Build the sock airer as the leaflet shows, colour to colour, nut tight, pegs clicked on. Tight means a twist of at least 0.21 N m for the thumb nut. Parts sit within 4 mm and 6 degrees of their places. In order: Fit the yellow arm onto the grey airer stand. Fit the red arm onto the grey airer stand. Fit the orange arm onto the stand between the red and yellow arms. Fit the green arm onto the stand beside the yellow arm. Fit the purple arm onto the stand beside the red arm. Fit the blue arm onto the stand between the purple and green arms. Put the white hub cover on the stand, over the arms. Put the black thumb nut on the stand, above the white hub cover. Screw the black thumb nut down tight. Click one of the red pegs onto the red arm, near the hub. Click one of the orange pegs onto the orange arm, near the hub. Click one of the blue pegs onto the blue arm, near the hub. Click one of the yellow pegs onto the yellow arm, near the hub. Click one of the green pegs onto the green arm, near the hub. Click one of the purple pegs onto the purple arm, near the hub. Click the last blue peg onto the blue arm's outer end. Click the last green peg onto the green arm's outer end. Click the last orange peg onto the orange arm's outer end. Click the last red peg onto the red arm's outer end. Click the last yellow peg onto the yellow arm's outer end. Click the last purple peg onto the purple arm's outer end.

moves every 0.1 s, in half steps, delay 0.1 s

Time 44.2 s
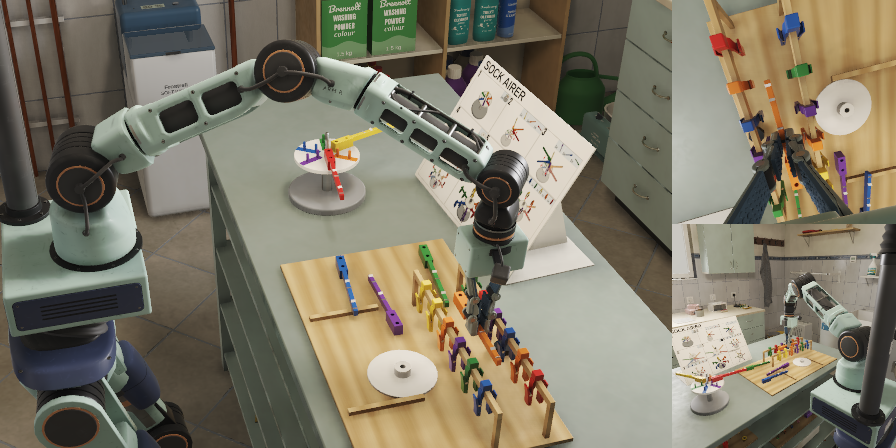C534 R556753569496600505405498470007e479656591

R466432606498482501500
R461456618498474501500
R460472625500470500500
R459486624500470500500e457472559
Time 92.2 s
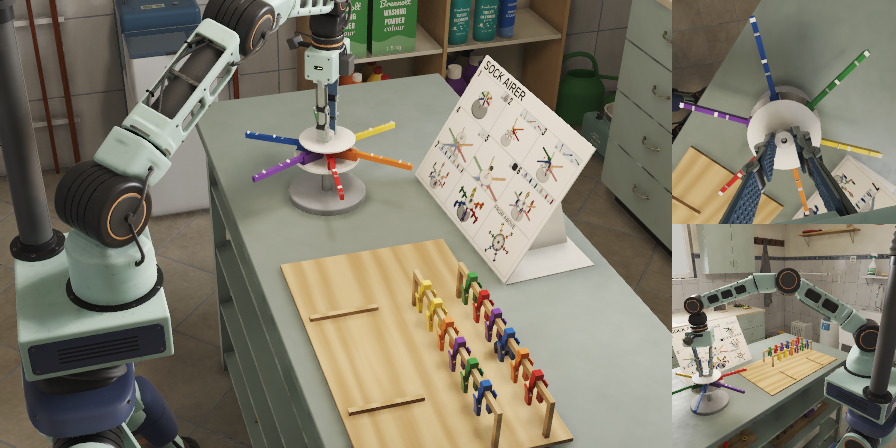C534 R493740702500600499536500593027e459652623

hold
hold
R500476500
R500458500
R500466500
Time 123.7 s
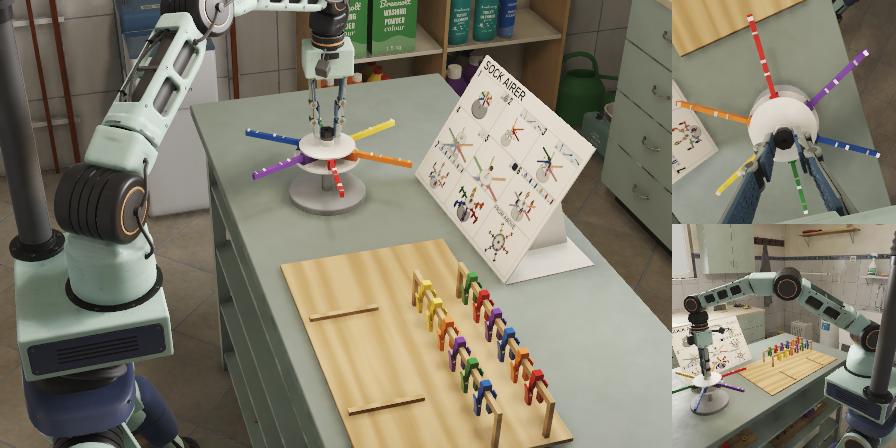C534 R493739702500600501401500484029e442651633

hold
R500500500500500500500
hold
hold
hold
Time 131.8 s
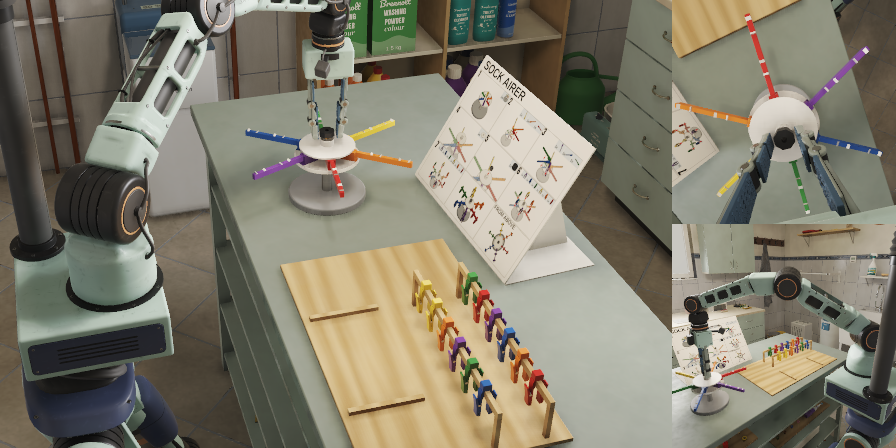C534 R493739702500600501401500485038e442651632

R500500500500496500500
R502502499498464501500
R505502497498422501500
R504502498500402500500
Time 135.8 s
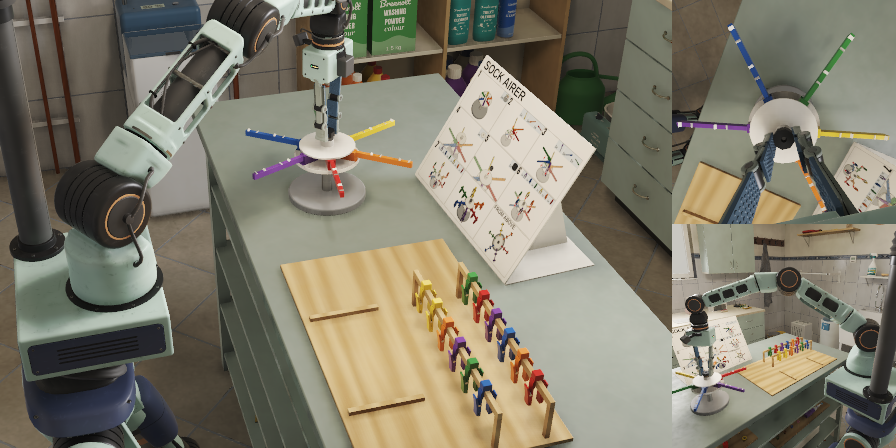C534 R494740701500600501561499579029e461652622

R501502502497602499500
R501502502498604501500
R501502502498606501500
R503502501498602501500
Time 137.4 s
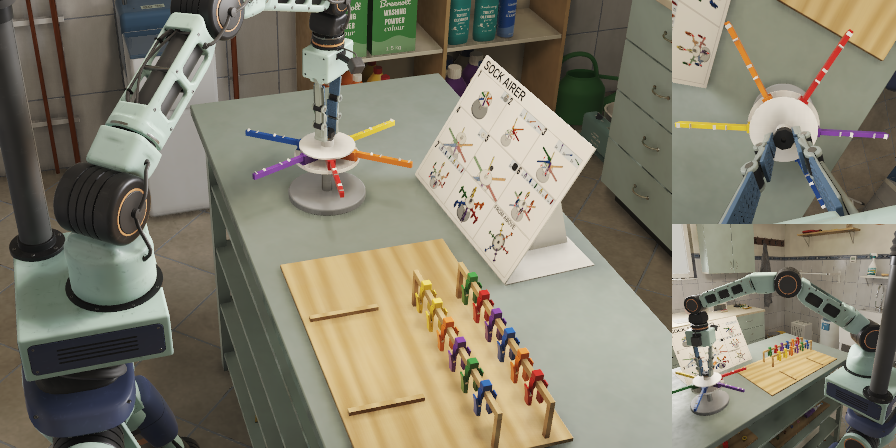C534 R493740702499600501439500421029e446650630

R505502497497604499500
R505502497497598499500
R505502497497560499500
R505502497497522499500
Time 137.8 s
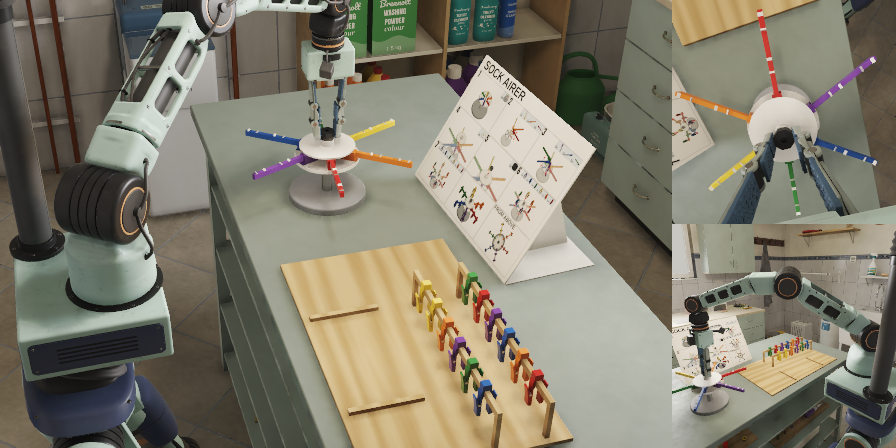C534 R493740702500600502402500481029e443651632

hold
hold
R500500500500500500500
hold
hold
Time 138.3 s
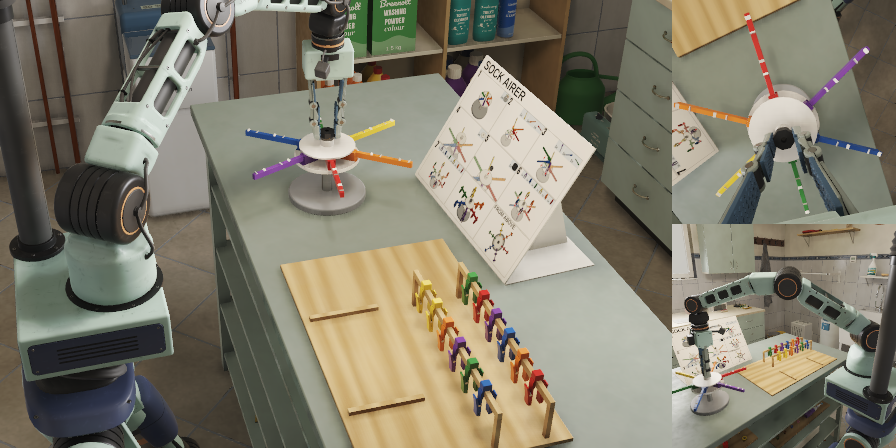C534 R493740702500600501401500485029e442651632

hold
R502500499500498500514
R502500499500500500509
R500500500500500500500
hold
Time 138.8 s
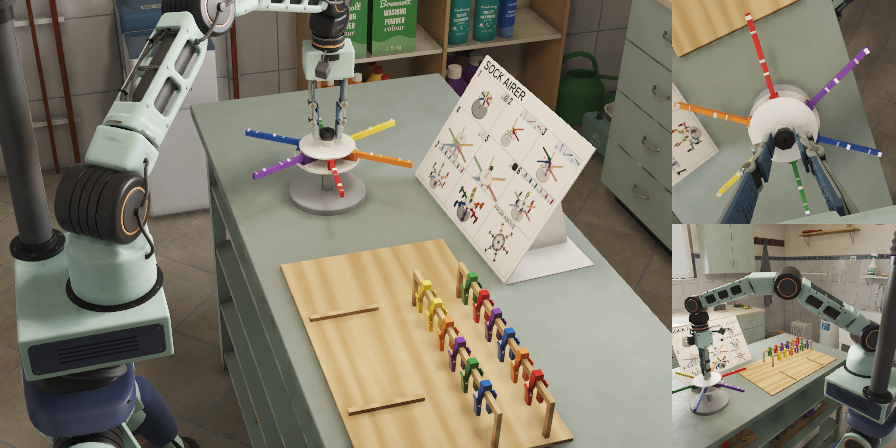C534 R493740702500600501401500485038e442651632

R498500501500496500500
R502502499497464499500
R505502497497424499500
R504502498500402500500
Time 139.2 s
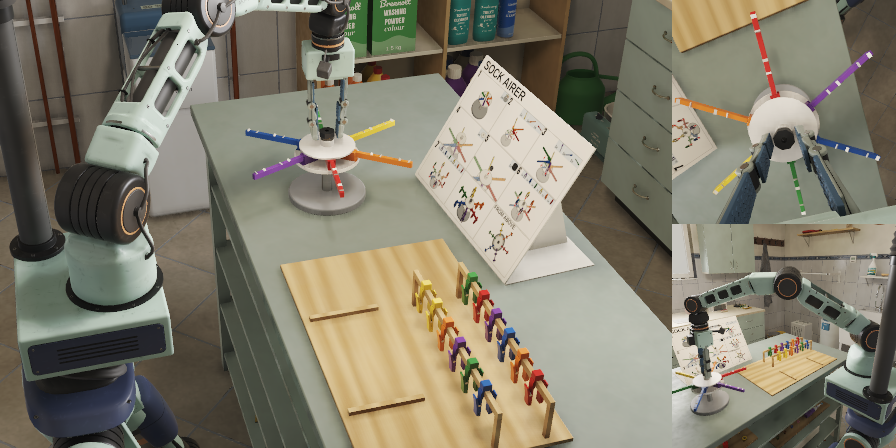C534 R493740702500600501402500480038e443651632

R502500499500398500500
R498500501500398500500
R498500501501396502500
R500498500501394502500
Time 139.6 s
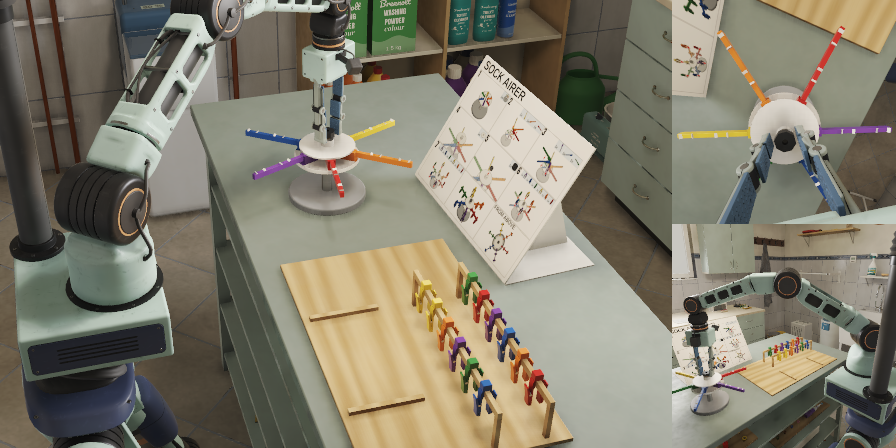C534 R494740701500600500439500420038e446651630

R500498500501394502500
R500500500502398499500
R500502500502398499500
R500500500501398502500
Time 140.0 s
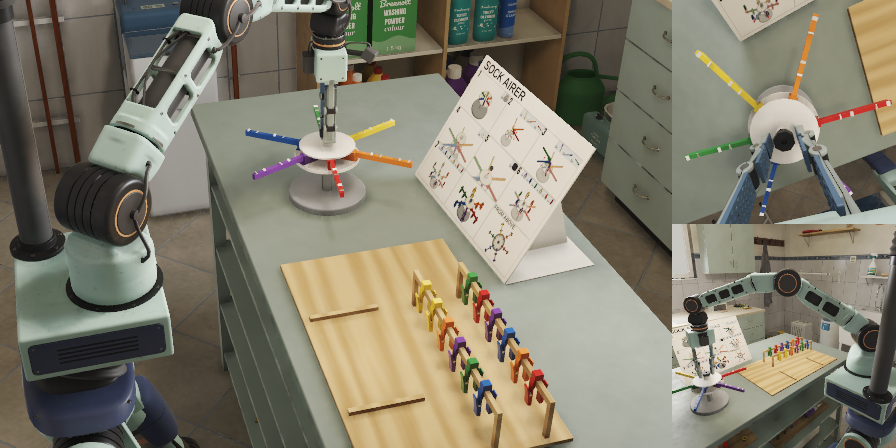C534 R494740702500600500525500403038e450650628

R498500501501396502500
R500500500500398500500
R500498500500398500500
R500500500500398500500
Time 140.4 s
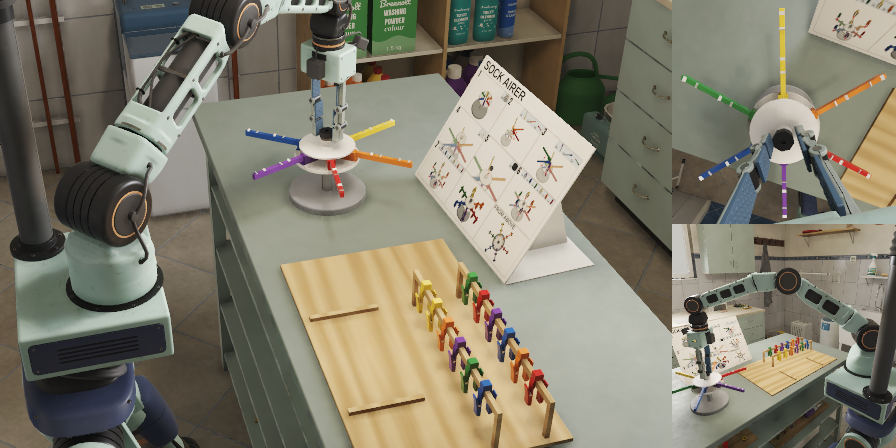C534 R494740701500600500586500449038e454651626

R500502500502396499500
R498500501501396502500
R500498500501396502500
R500502500500396500500
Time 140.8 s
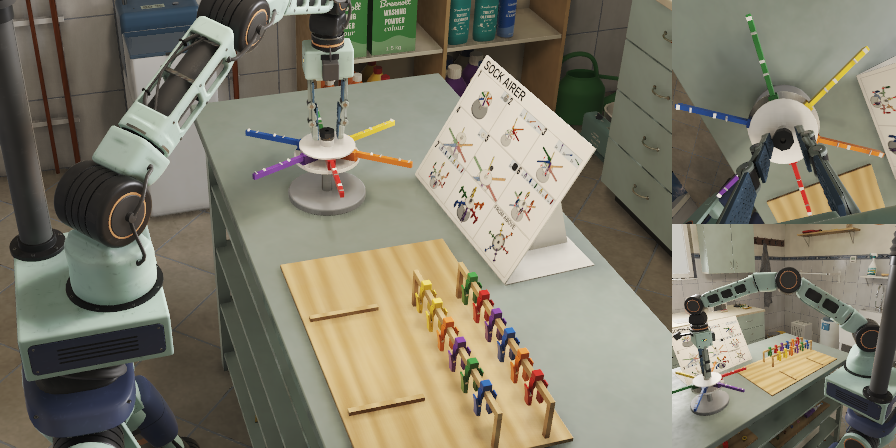C534 R494740702500600500597500523038e457651624

R500500500502396499500
R498500501503396501500
R500500500501398502500
R500500500500396500500
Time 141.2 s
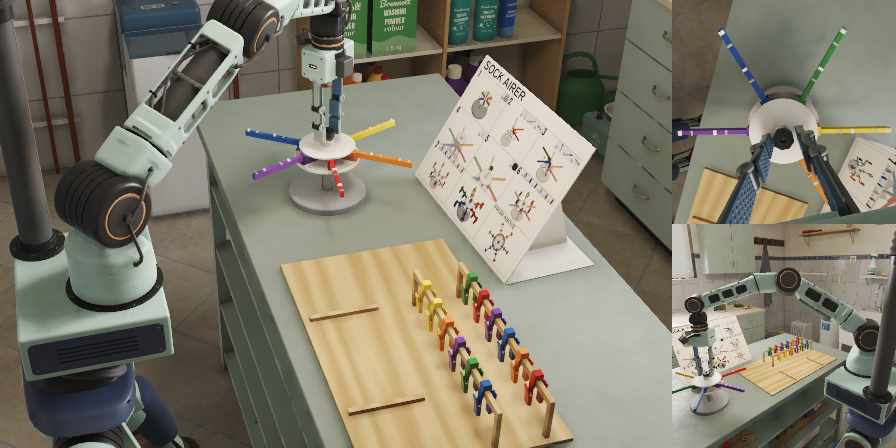C534 R494740702500600500560500580038e461652622

R500500500502400499462
R499500498502432499500
R500500500500472500500
hold
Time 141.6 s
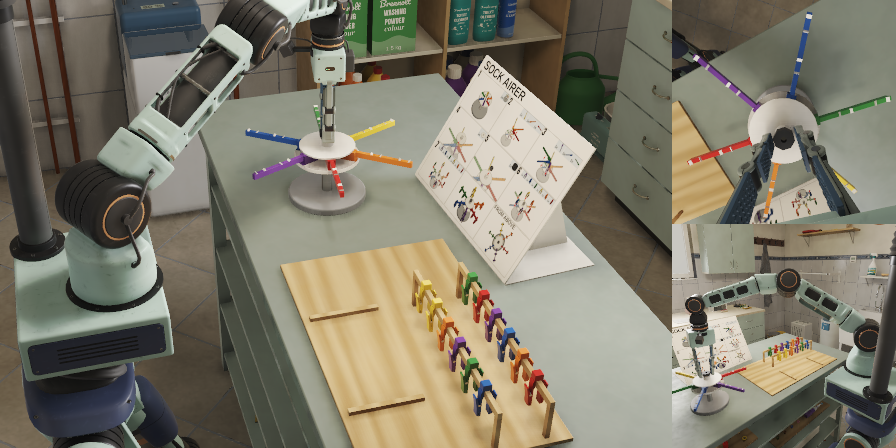C534 R494740701500600500487500599031e464653620

hold
hold
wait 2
R500500500500544500500
R500500500500588500500
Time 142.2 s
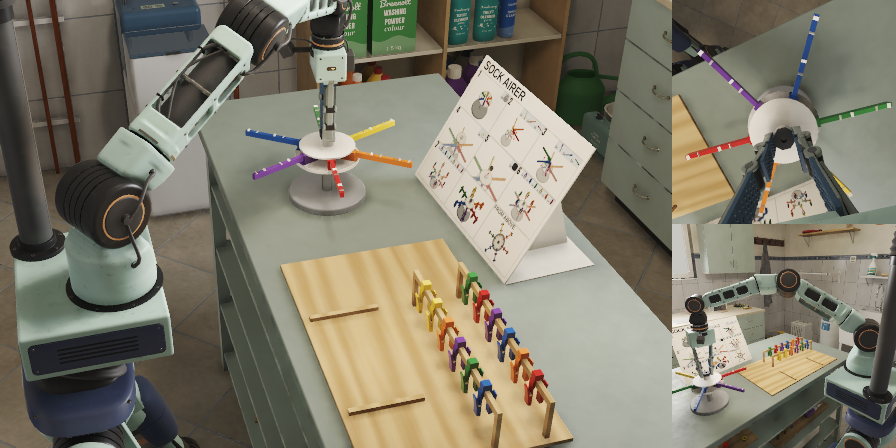C534 R494740701500600500484500599029e464654620

R500500500498602501500
R500500500498602501500
R500500500497604499500
R501500502497602499500
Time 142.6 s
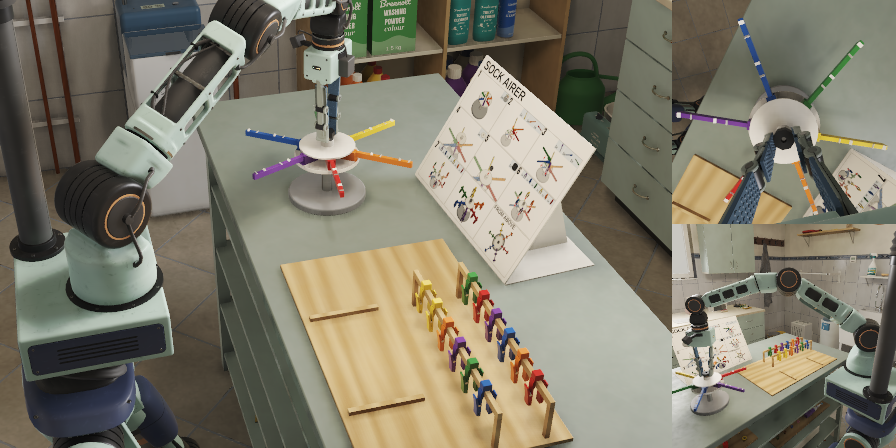C534 R494740701500600501553499585029e461652622

R501502502497604499500
R501502502498604501500
R503502501498604501500
R503502501498604501500
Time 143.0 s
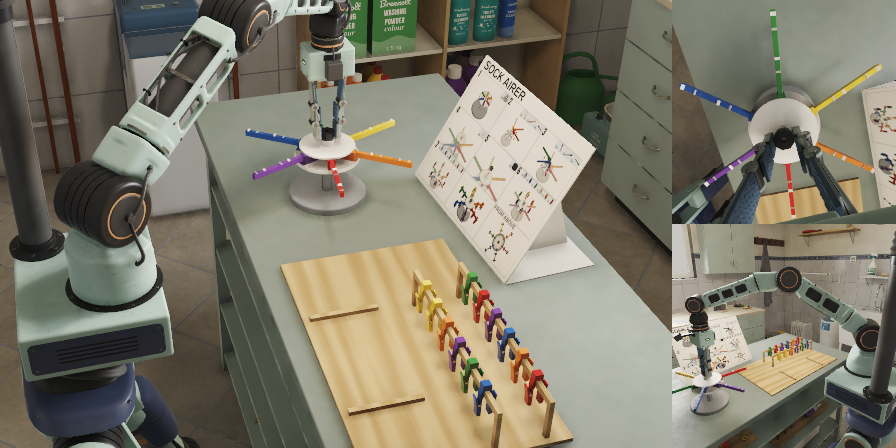C534 R493740701500600501595499532029e457651624

R503502501498604501500
R503502501498606501500
R503502501498604501500
R504502500498604501500
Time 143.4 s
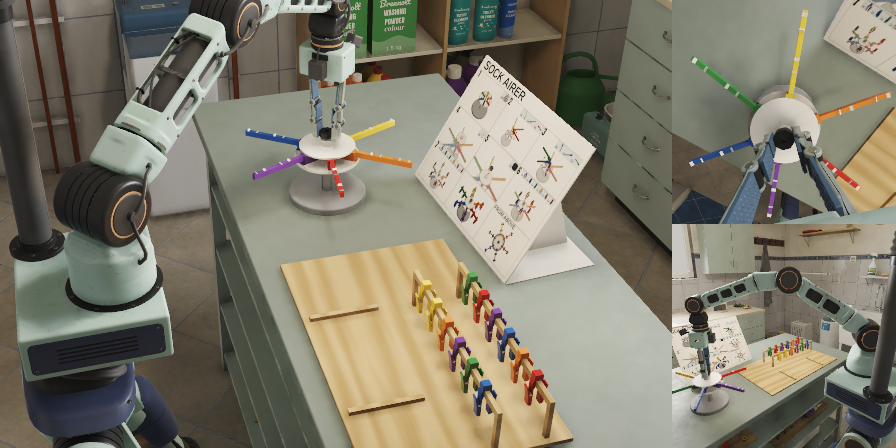C534 R493740701500600500585500447029e453650626

R504502500498604501500
R504502500498602501500
R504502500497604499500
R504502500497604499500
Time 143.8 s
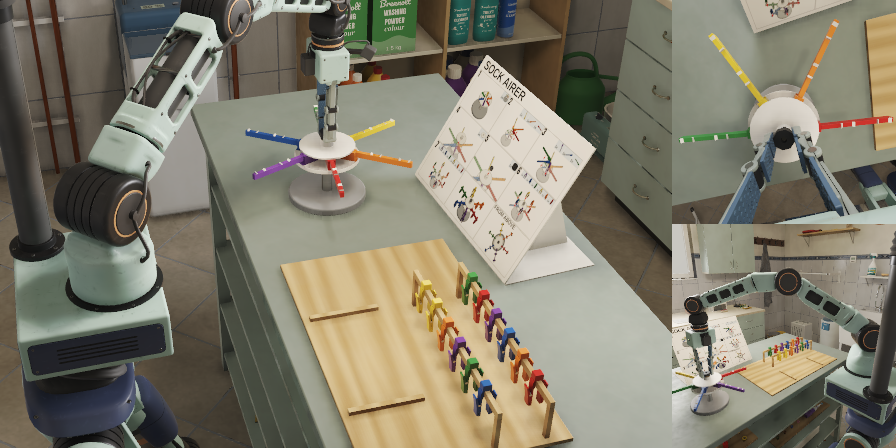C534 R493740702500600500532500405029e450650628

R506502499497602499500
R506502499497602499500
R506502499497606499500
R506502499497604499500
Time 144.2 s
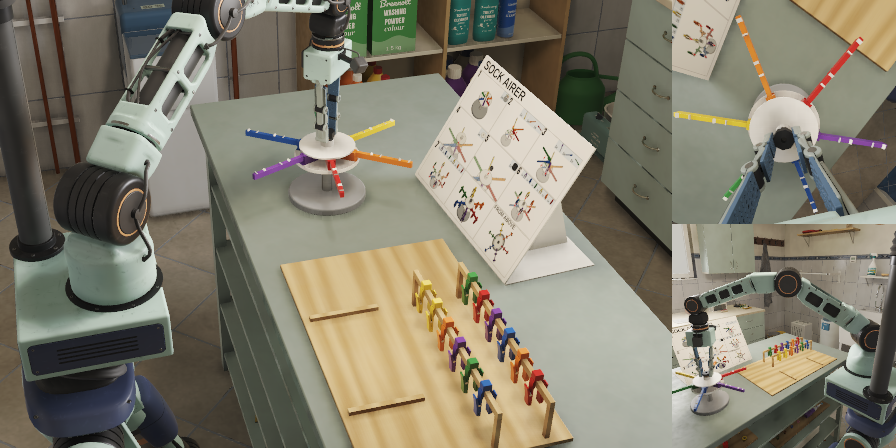C534 R493740702499600501447500415029e446650630

R505502497497606499500
R505502497496598500500
R505502497496558500500
R505502497497520499500
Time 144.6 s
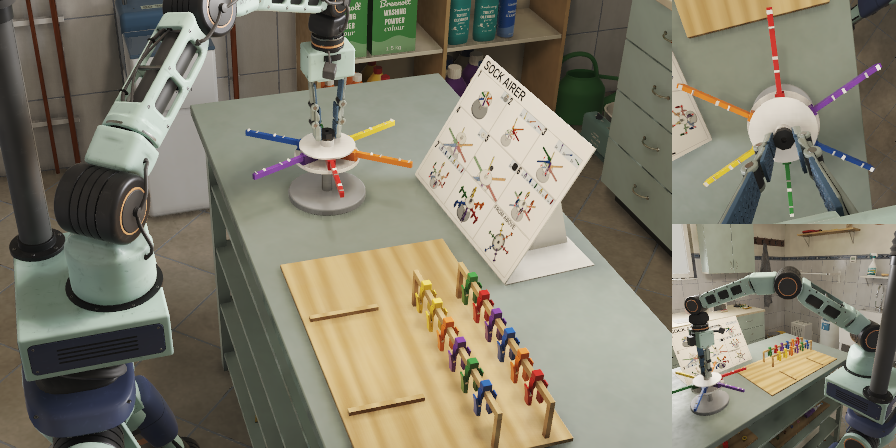C534 R493740702500600501403500476029e443651632

hold
hold
R500500500500500500500
hold
hold
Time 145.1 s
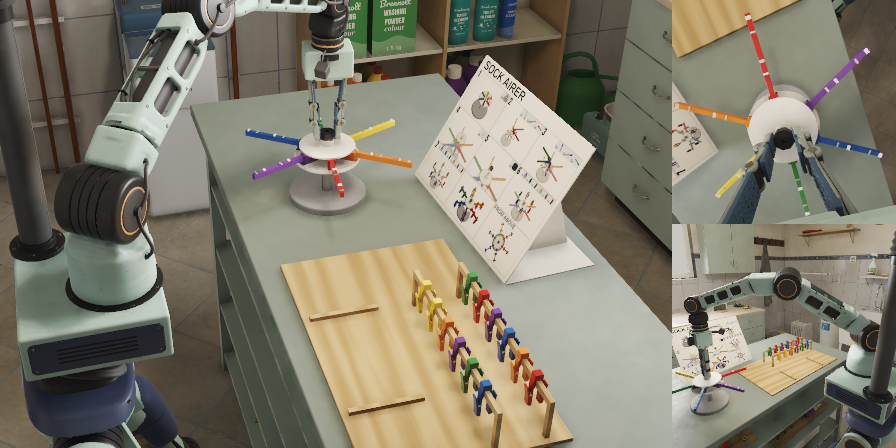C534 R493740702500600501401500485029e442651632

hold
R502500499500498500515
R502500499500500500509
R500500500500500500500
hold
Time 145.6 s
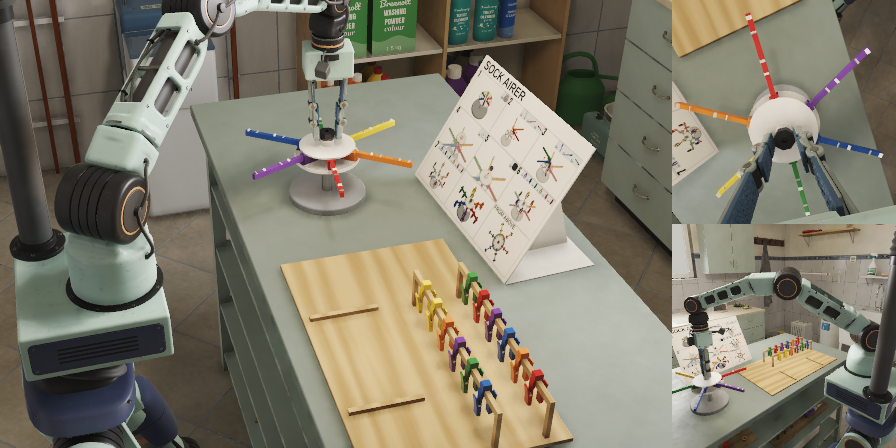C534 R493740702500600501401500484033e442651632

R498500501500496500500
R502502499498464501500
R505502497498424501500
R504502498500402500500
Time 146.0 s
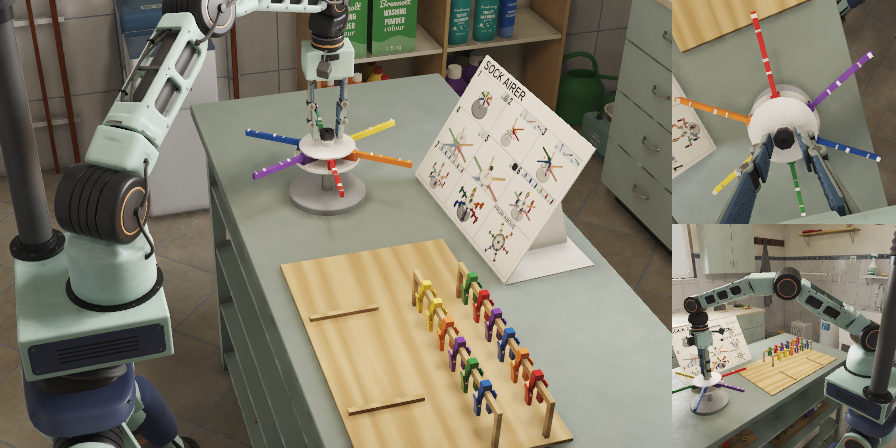C534 R493740702500600500404500473038e443651632

R502498499502398499500
R498498501501396502500
R500500500501396502500
R500502500500398500500
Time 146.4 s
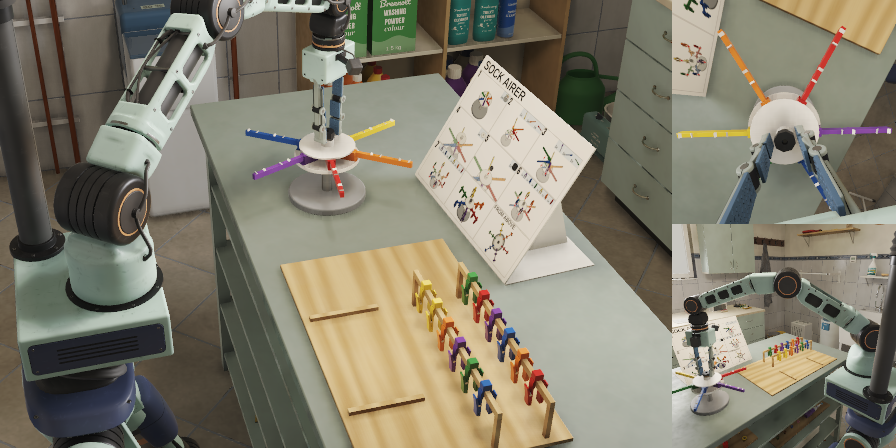C534 R494740701500600500440500420038e447651630

R497500499502400499500
R500498500501430502500
R502498499500472500500
hold
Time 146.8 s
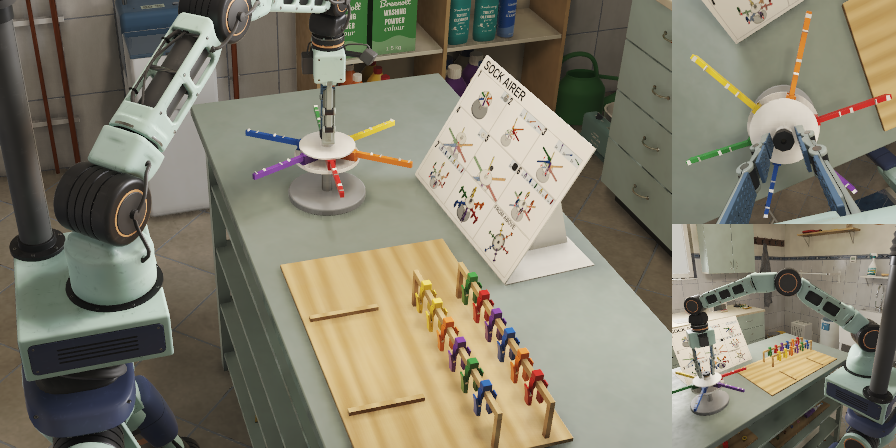C534 R493740701500600500513500401038e450650628

R498500501500502500462
hold
hold
R502500499500500500500
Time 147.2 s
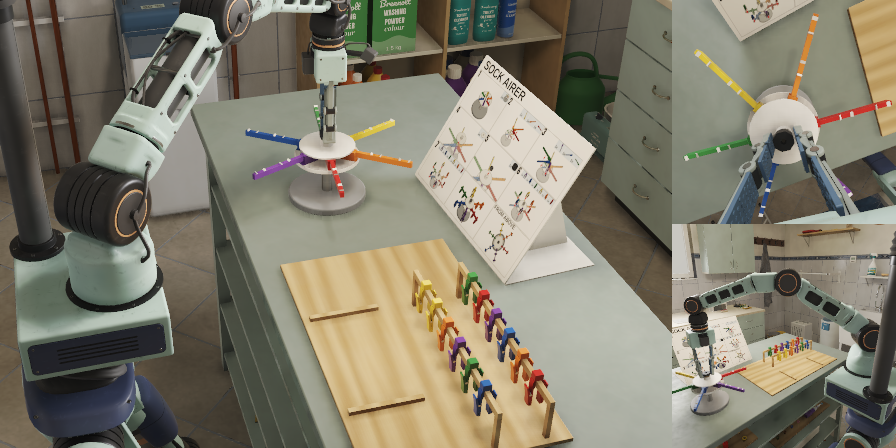C534 R493740702500600500515500401029e450650628

hold
hold
R502500499500504500500
R502500499500510500500
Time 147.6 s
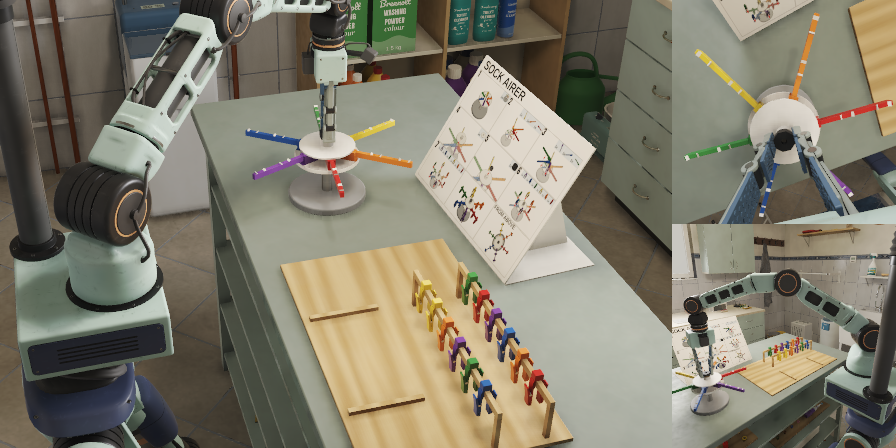C534 R493740702500600500515500401029e450651628

R502500499500526500500
R502500499500542500500
R502500499500548500500
R502500499500552500500
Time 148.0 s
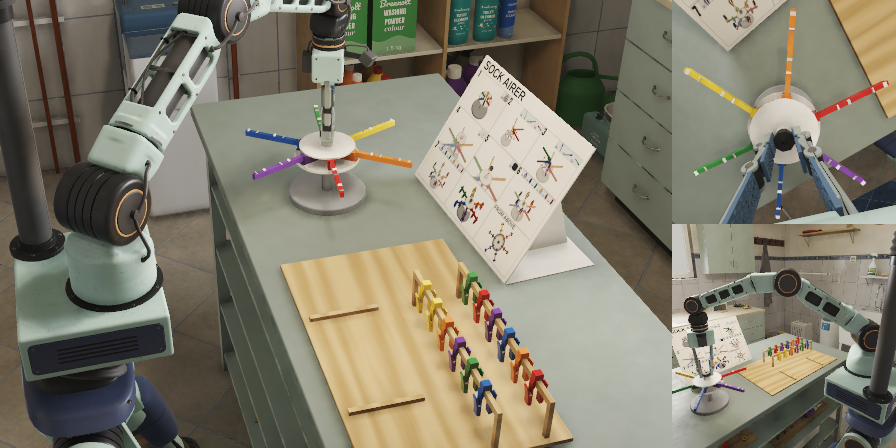C534 R493740702500600500492500400029e449650629

R502500499500552500500
R502500499500552500500
R502500499498550501500
R502500499498550501500
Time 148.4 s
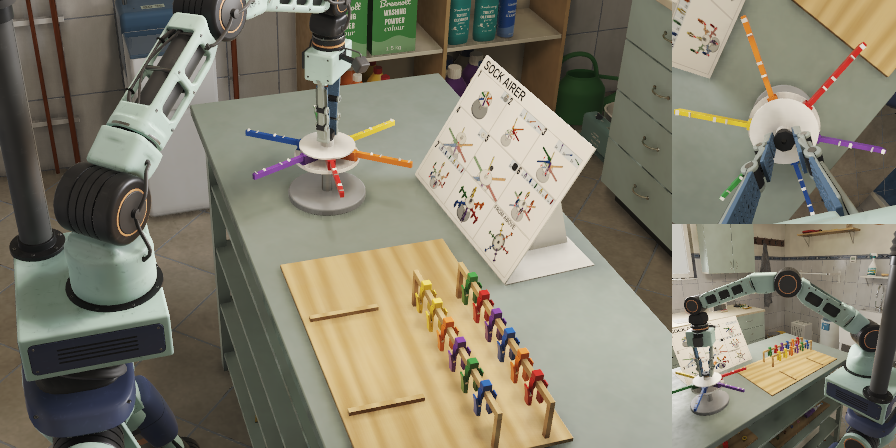C534 R493740701500600500455500411029e447650630

R503500501498552501500
R503500501497552499500
R503500501497552499500
R503500501500552500500
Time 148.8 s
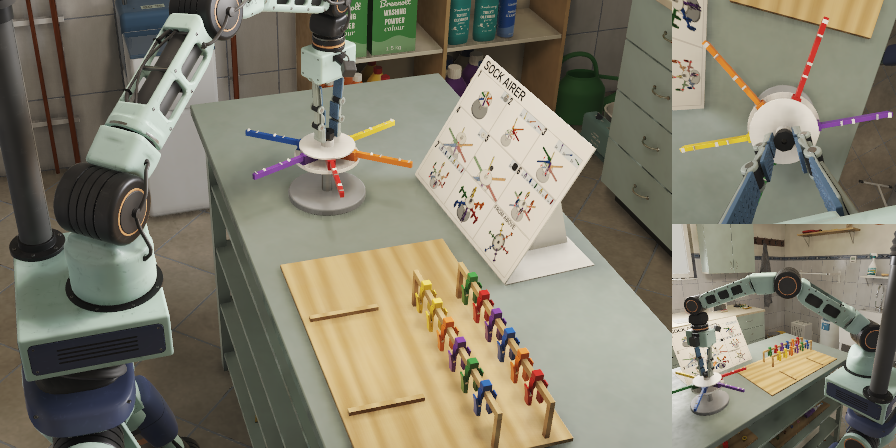C534 R493740701500600500425500433029e446651631

R503500501500552500500
R503500501500552500500
R503500501499540498500
R504500503499526498500
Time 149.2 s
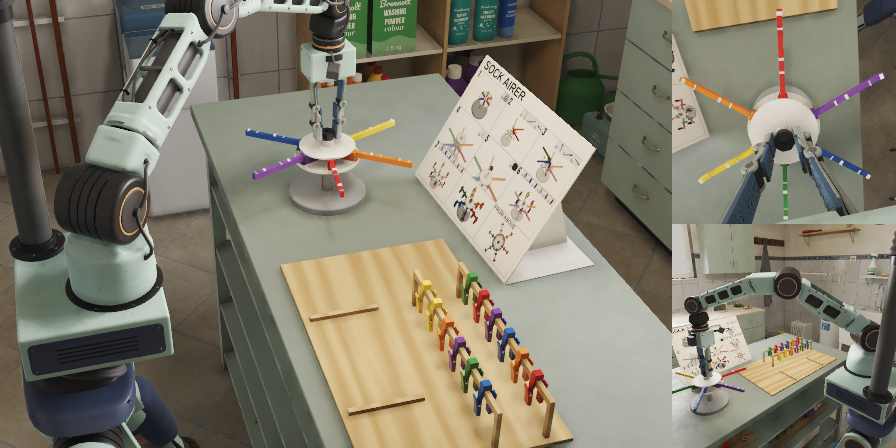C534 R493740701500600500407500464029e444651632

R504500503500520500500
R505500502500520500500
R505500502500520500500
R504500500500518500500
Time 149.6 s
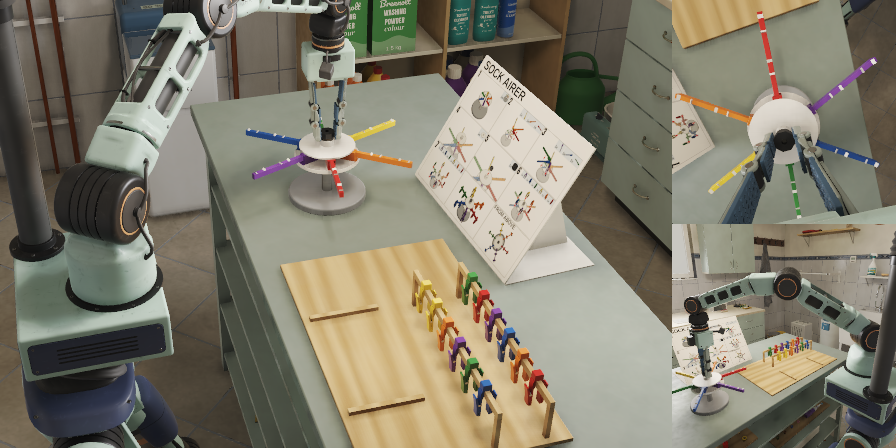C534 R493740701500600500403500476029e443651632

R504500500500512500500
hold
R500500500500500500500
hold
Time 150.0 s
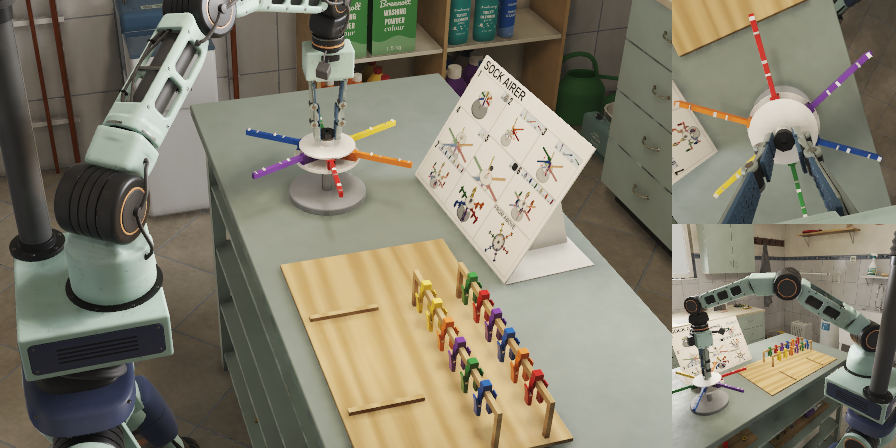C534 R493740701500600500401500483029e443651632

hold
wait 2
R502500499500522500500
R502500499500544500500
R502500499500554500500
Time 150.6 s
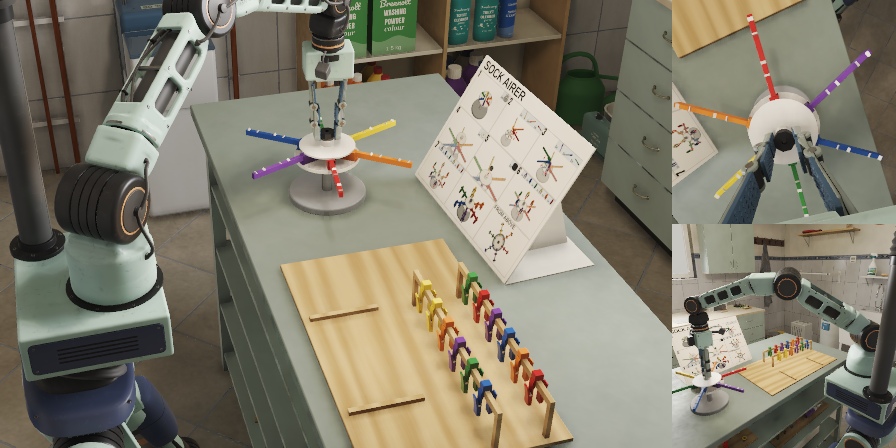C534 R493740701500600500401500488029e442651632

R502500499500552500500
R500500500500492500500
hold
hold
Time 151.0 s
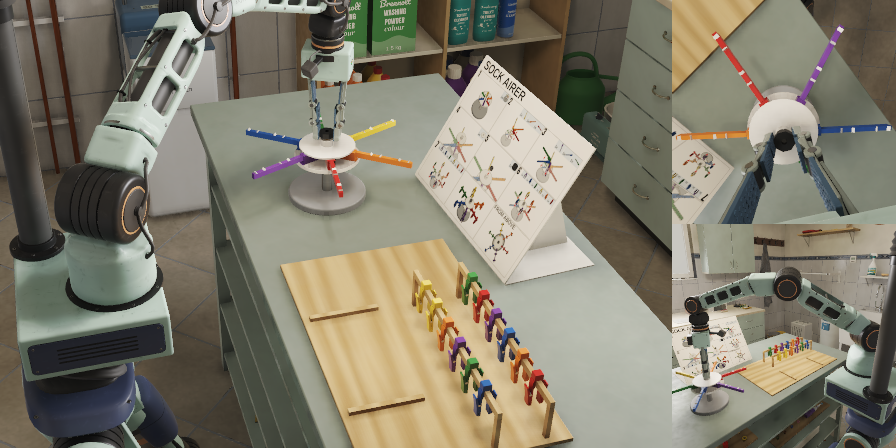C534 R493740701500600501400500510029e441651633

R500500500500496500500
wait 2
R500500500500502500500
R500500500500506500500
R500500500500510500500
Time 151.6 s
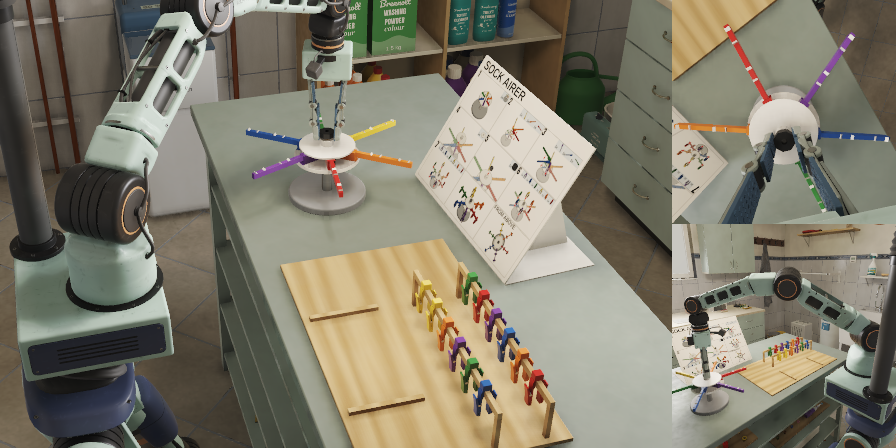C534 R493740701500600501400500504029e441651633

R500500500500512500500
R500500500500510500500
hold
hold
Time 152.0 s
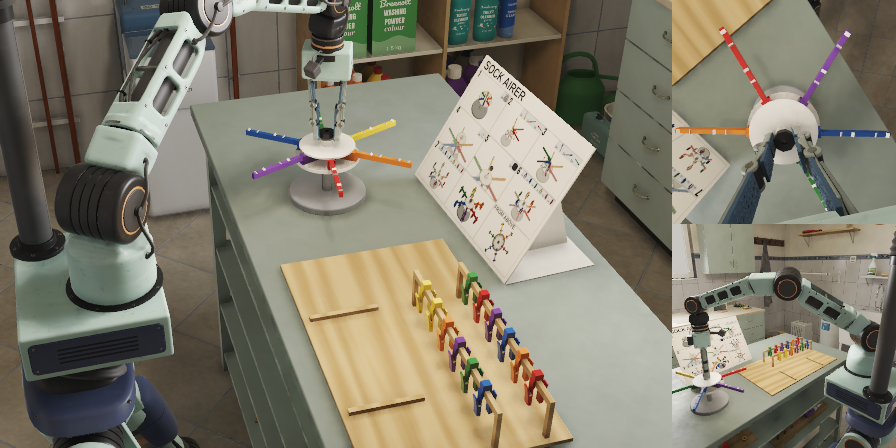C534 R493740701500600501400500509029e441651633

hold
hold
R500500500500504500515
R500500500500504500511
hold
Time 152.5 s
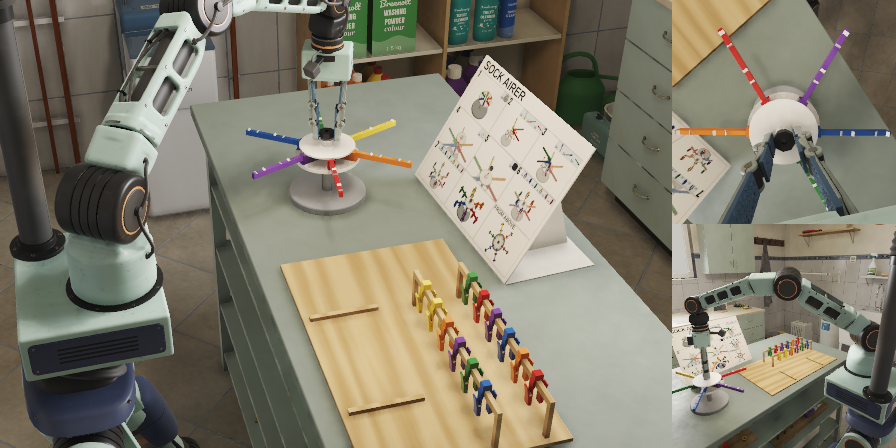C534 R493740701500600501401500510035e441651633

hold
R502486499
R503460494
R517446468
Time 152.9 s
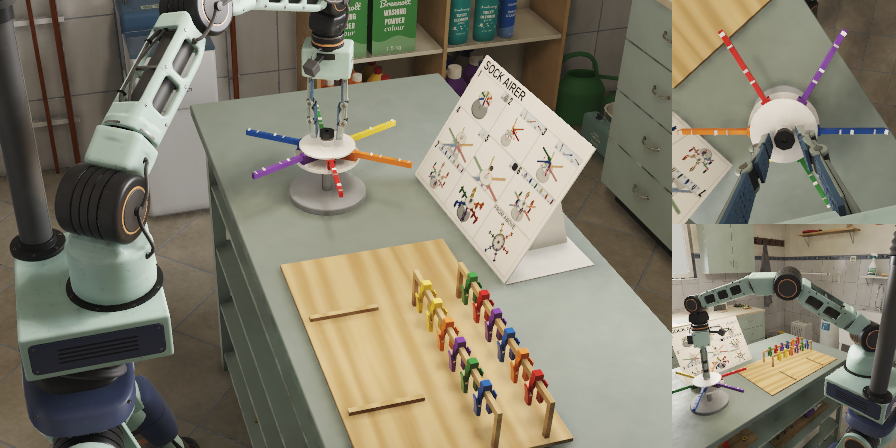C534 R493739701500600501401500511040e441651633

R538452427500498500500
R553468395500496500503
R558482383500494500500
R558490383498492501496
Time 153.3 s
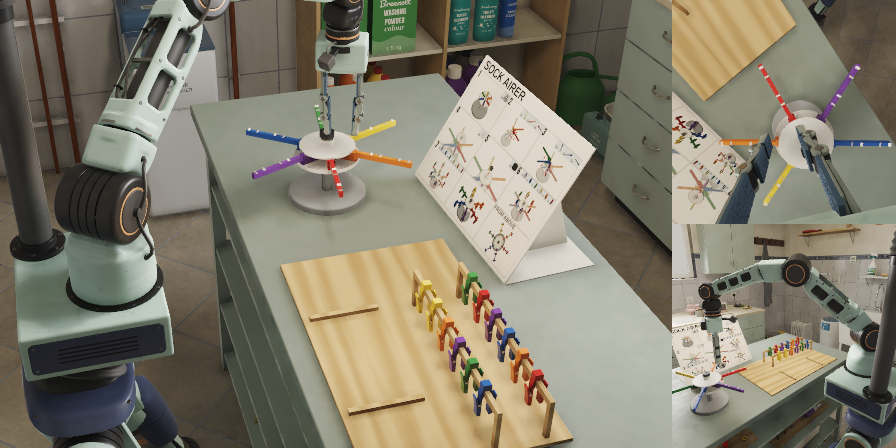C534 R502729684500600501400500509043e442640624

R559496385498490501500
R558498383498490501500
R559498380498492501500
R559498385500492500500
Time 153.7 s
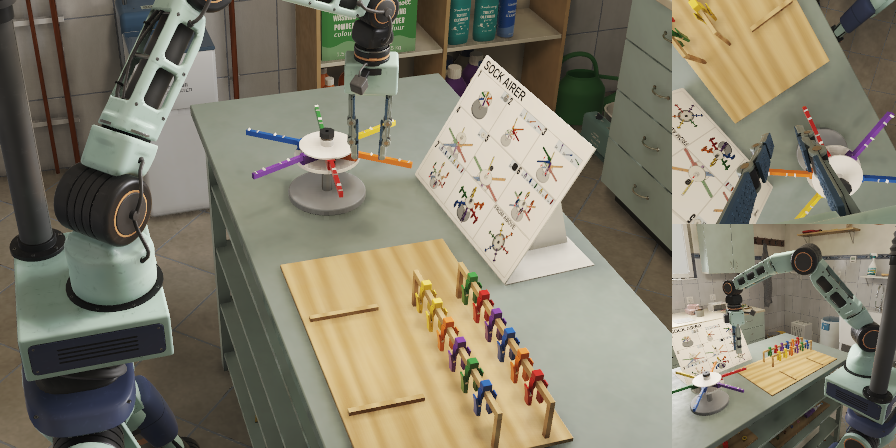C534 R515728658500600501400500502037e446632612

R561500384500492500500
R560500382498492501497
R560500382497490499500
R560500382499490498496
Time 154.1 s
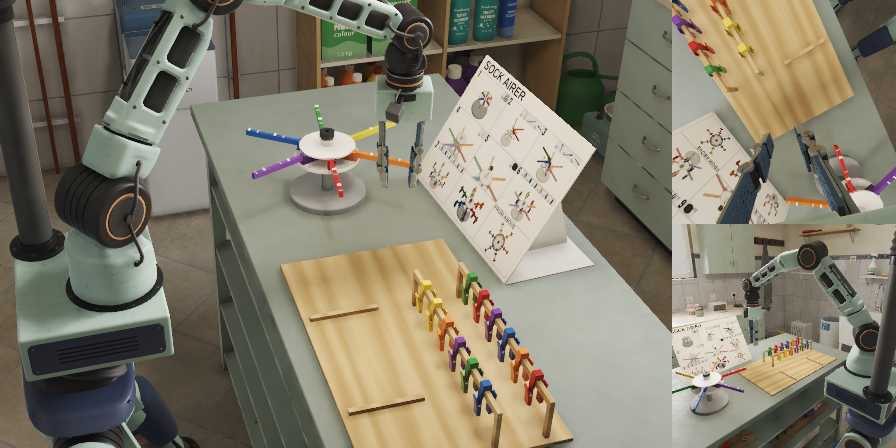C534 R528728633499600501400499496035e452628602

R558500383499492498500
R559500385500492500500
R561500384498492501500
R561502384497492499500
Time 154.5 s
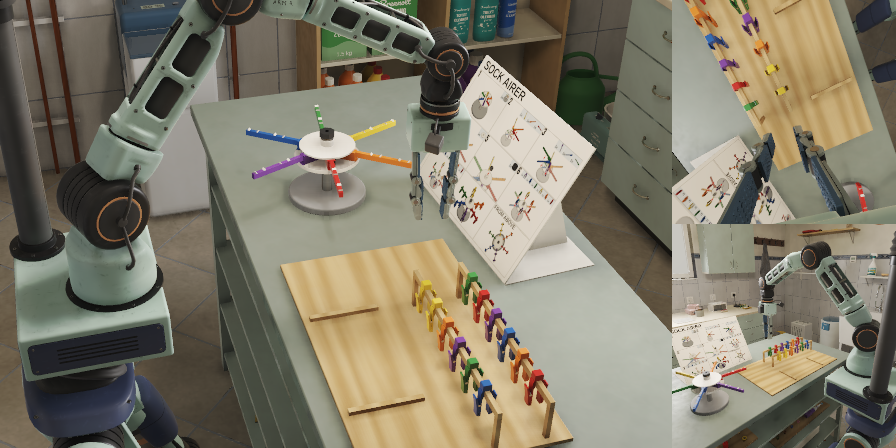C534 R541728607499600501401499489033e459628593

R559500385499492498500
R560500382499492498497
R560500382500492500507
R559504385500490500500
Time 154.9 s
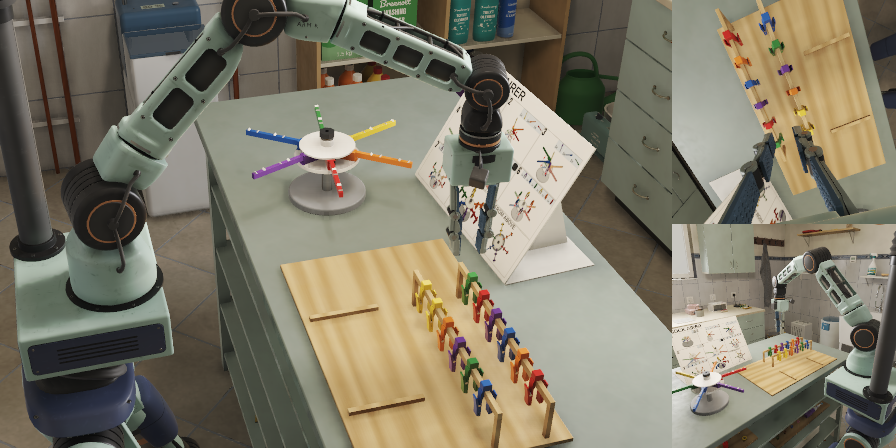C534 R554728581499600500402499483030e469632584

R559506385499490498500
R559512385499492498500
R558522388499492498500
R556540393499494498503
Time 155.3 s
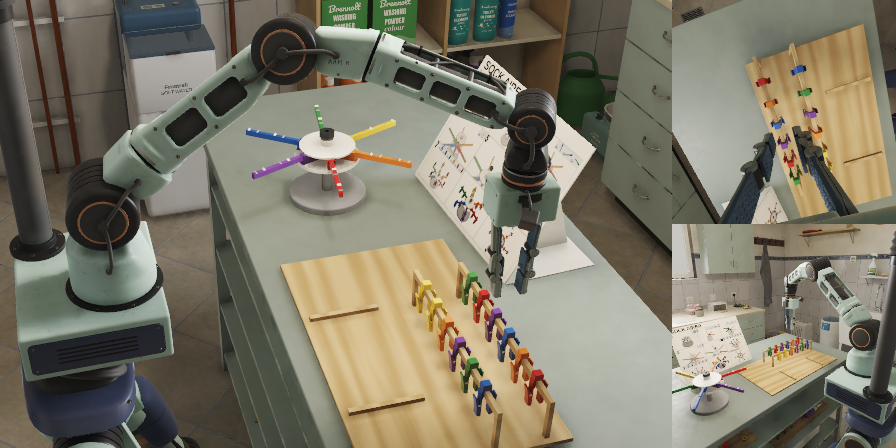C534 R567730556499600500403499476030e481641572

R548560407501496497503
R534568432501498497495
R518562466
R508544489
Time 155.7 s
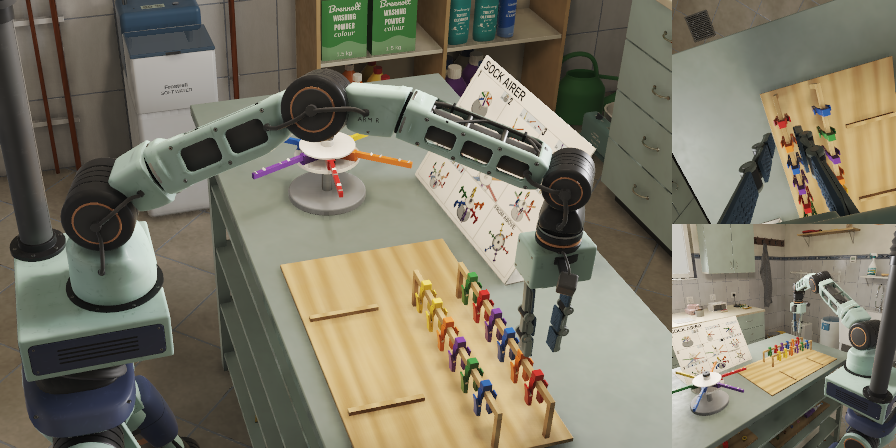C534 R575741538499600501404499473033e492656560

R503518501
R500504500
hold
hold
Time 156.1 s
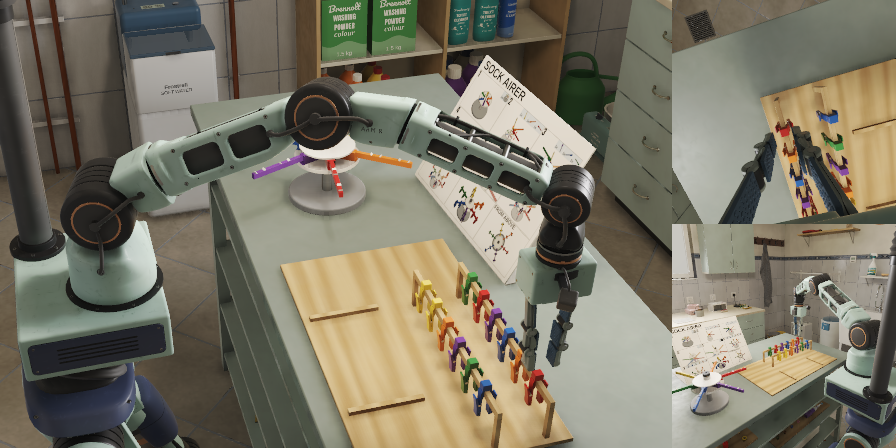C534 R576747537500600500404500473028e493659559

hold
hold
R498516501
R498532501498500501500
R499536503
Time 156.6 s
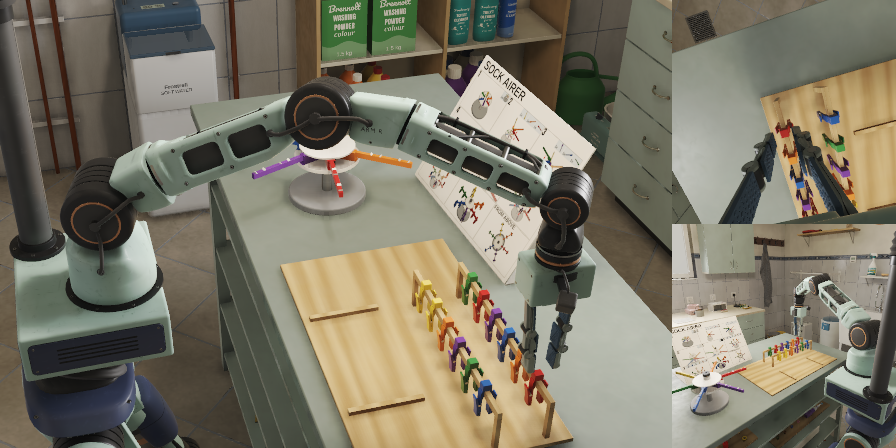C534 R576749537500600500404500473028e493659559

R499528503
R498516501
hold
hold
